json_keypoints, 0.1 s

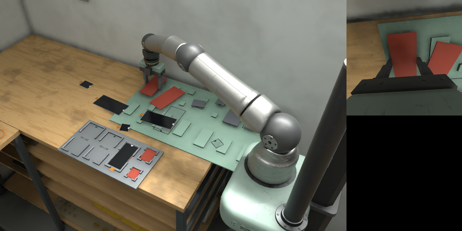R 681 -305 29, 0 0 -100, -100 0 0, 67. Base. Camera -19 728 990, 36 -63 -69, -87 -49 -1
{"arm": {"points": [680.7, -305.3, 149.3, 724.6, -305.3, 29.4, 637.4, -305.0, 29.2]}, "base": [0.0, 0.0, 0.000]}

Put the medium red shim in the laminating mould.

{"arm": {"points": [678.8, -279.7, 166.3, 720.5, -279.8, 46.5, 638.1, -279.6, 46.2]}, "base": [0.0, 0.1, 0.000]}
